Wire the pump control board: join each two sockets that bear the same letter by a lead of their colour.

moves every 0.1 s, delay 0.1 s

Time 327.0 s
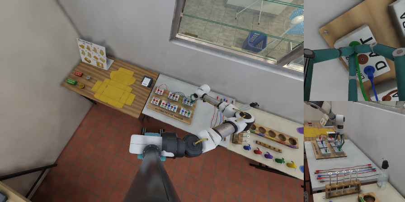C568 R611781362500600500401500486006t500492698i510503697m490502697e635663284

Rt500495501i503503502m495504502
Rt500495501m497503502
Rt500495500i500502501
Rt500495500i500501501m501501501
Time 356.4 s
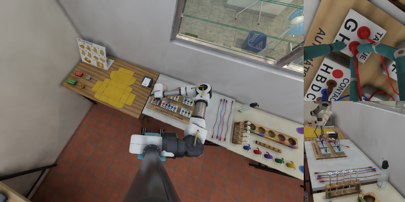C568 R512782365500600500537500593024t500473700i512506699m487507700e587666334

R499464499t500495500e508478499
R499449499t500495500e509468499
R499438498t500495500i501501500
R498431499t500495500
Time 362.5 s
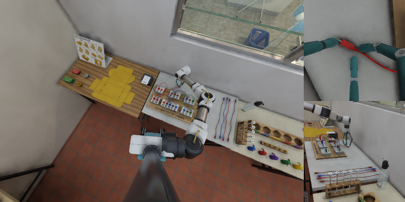C569 R579782413503600502409504458034t500460700i514508699m487507700e596680325

R499510499
hold
R499502499
Rt500500499
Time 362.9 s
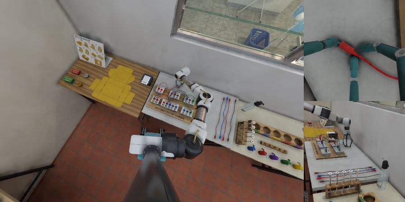C569 R579786413503600502409504458034t500460700i514508699m487507700e594682326

hold
Rm500501500
hold
Rt500501501m500502500
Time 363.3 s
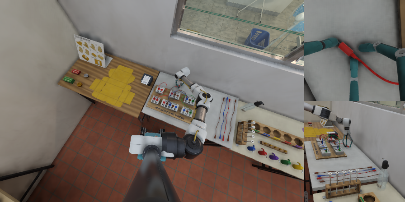C569 R579787414503600502409504458034t500460699i514508699m487507700e594683326

R499498499500501500500
R498498499500503500500t500501501m499502499
R498498500500505500500t500501501m499501500
R498498501500507500500m499499500
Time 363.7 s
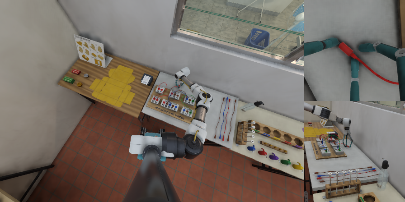C569 R579787414503600502409504459035t500460700i514508699m487509699e593683326

R498498501500507500500t500500499m500499501
R498499501500507500500
R498499500500506500500t500498498m501499500
R498498500500505500500
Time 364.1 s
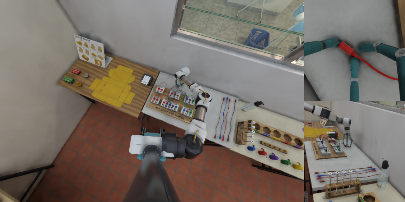C569 R579787414504600502406504466035t500460699i514508699m486508700e592683327

Rt500499500
R499498499500502499500t500501501m499499500
R499498499
Rt500502501
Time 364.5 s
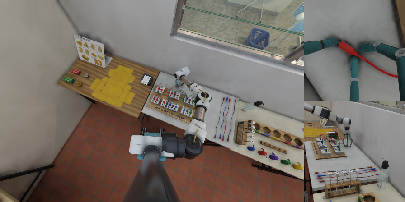C569 R579787415504600501404504471035t500459699i514508699m487507699e591683327

Rt500503501m499500500
Rt500502501m500501500
Rt500501500i497498501m503499501
hold
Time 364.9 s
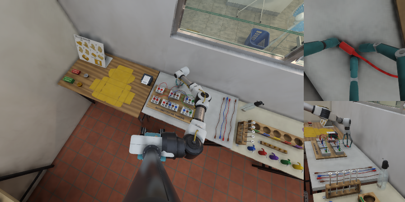C569 R579787415504600501404505471034t500461700i514508699m486507699e591683327

Rt500499499
Rt500498499i497498501m503499501
Rt500498499i496499501m504499501
Ri496499500m504498500
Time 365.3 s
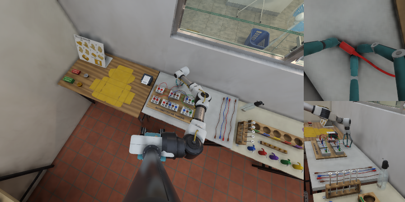C569 R579786415504600501404505471030t500460699i511506700m489506701e591683327

Rt500501500i493498498m506497498
Ri493497497m507496497
Ri494497497m506496497
Rt500501501i502500500m499500500
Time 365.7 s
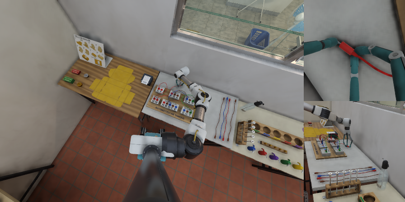C569 R579787415504600501404504471021t500459699i504503699m496503699e591683327

hold
Rt500502501
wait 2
Rt500501499
R499498498501500497500t500500499
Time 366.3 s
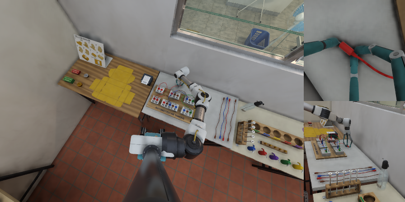C569 R579787415504600501404505471022t500460700i506503699m494503699e591683327

R499498499503500490500t500499498
R499497499505500484500t500498499
R499497499506500481500t500499500
R499497499507500479500t500500501
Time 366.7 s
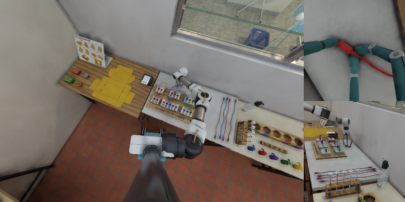C569 R579786415513599504405513471023t500459698i506503699m494503699e591683327

R500497499507500479500t500501501
R499497499506500482500
hold
hold
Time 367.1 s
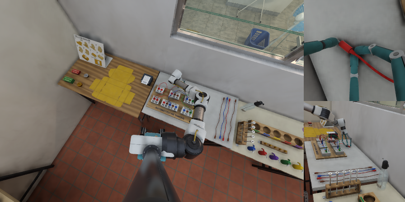C569 R581786415535593511411536473023t500460699i506503699m494503699e589684328

hold
hold
hold
Rt500506500
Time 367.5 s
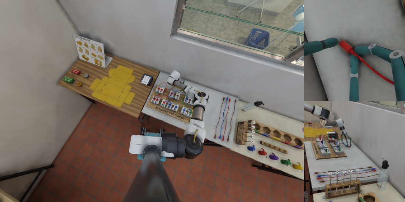C569 R581786416539591512413541474023t500460700i506503699m494503699e588685328

Rt500502501
Rt500502501
Rt500503501
hold
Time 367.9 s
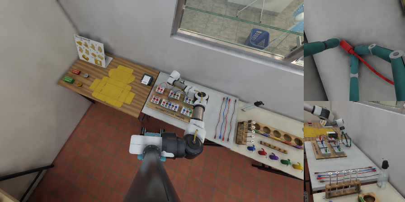C569 R581786415539591512413541474021t500463700i506503699m494503699e589685328

Rt500504500
Rt500505500
Rt500505500
Rt500505500
Rt500505500
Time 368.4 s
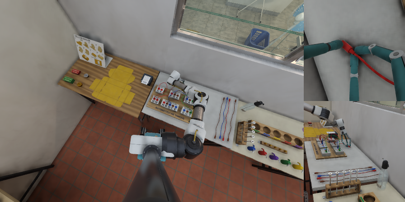C569 R581786415539591512412541474016t500471701i506503699m494503699e589685328

Rt500505500
Rt500505500
Rt500505500
Rt500505500i499499500m501500500
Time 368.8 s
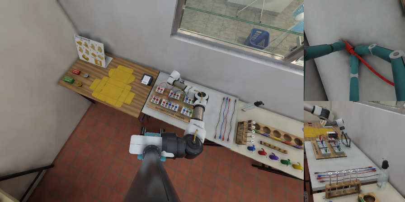C569 R582786416539591512413541474013t500475701i506504699m494503699e589685328

R499499499500500498500t500505499i498498500e495499502
R498499499501500496500i498497500
R497499499502500495500i497496499m502497499
R497499498502500494500m502496499
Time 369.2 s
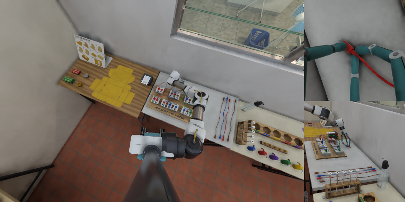C568 R582786416540591513413542474012t500478701i506504700m494505700e588684329

R497498498502500493500i497496498m503495499
R497498498502500493500
R497498499502500493500
R498498499502500493500
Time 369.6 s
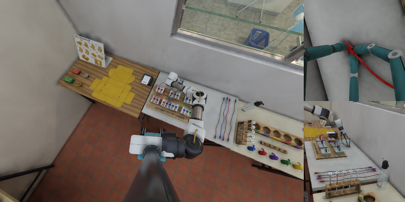C569 R581785415547587515417549475010t500478701i505502700m494502700e586685329

R498499499502500493500
R498499498502500493500
R497499498502500493500i500503500m500502499
R498498498502500493500i501505500m500504499
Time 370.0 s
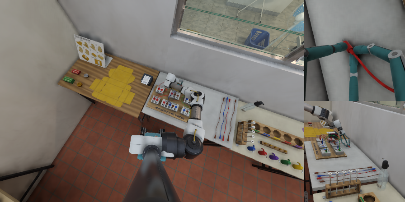C569 R581785416553583516421556476009t500479701i505501699m495501700e583686330

R498498498502500493500t500503499i501506500m500505499
R498498499502500492500t500503500i500503500
R497499499503500493500i499498500m500499500
R497499499503500493500m500497500
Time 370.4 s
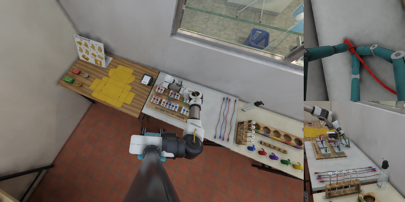C569 R581785415560578518425562477011t500482700i506507699m494507699e580688331

R498498498502500494500i499497500
R498498498
R499498499t500502500i500498500
Ri499497499m501499500
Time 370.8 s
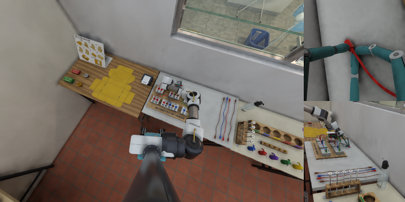C569 R581785415565573520430568479009t500483700i506504700m494504699e577689331

Rt500503499i499497499
Rt500503499i498496499
Rt500504499
R499499499m501499501
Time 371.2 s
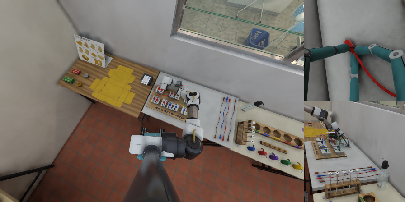C569 R582785416565573520430568479007t500484700i506503700m494504699e577689331

R499500499i498497499m502498501
Ri497497498
Rm503497499
hold
